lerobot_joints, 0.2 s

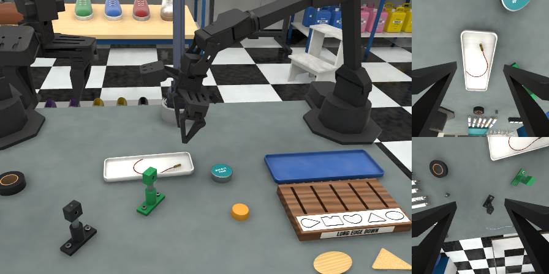R joints 41 5 82 -1 92 45, 353 -218 234, 2 0 -100, 6 100 0, 66. L joints 68 23 83 4 62 -17, 242 -2 102, 3 -23 -97, 99 12 1, 64. Camera 900 -33 514, -83 11 -54, 10 99 5
{"right_j1.pos": 41.0, "right_j2.pos": 4.8, "right_j3.pos": 82.1, "right_j4.pos": -0.5, "right_j5.pos": 92.4, "right_j6.pos": 44.5, "right_grip.pos": 100, "left_j1.pos": 67.6, "left_j2.pos": 23.0, "left_j3.pos": 82.6, "left_j4.pos": 3.5, "left_j5.pos": 61.6, "left_j6.pos": -17.1, "left_grip.pos": 97}

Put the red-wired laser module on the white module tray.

{"right_j1.pos": 41.0, "right_j2.pos": 4.8, "right_j3.pos": 82.1, "right_j4.pos": -0.5, "right_j5.pos": 92.4, "right_j6.pos": 44.5, "right_grip.pos": 100, "left_j1.pos": 67.6, "left_j2.pos": 22.3, "left_j3.pos": 82.1, "left_j4.pos": 3.5, "left_j5.pos": 62.9, "left_j6.pos": -17.1, "left_grip.pos": 99}
